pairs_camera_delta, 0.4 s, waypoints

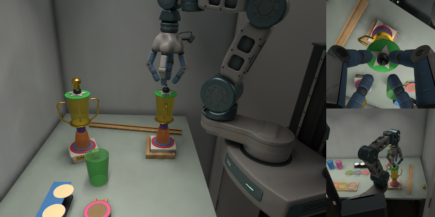R 10 -109 848, -6 91 42, -23 39 -89, 45, tips 0 -32 158, 32 0 157, 0 32 157, -32 0 157. Base. Camera 553, 5 -91 -41

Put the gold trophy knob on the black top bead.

position x=-21 y=-38 z=+34 rotation rx=-1.2 ry=+14.0 rz=+7.4 thumb thumb_x=+0 thumb_y=+0 thumb_z=+0 index index_x=+0 index_y=+0 index_z=+0 middle middle_x=+0 middle_y=+0 middle_z=+0 ring ring_x=-1 ring_y=+0 ring_z=+0
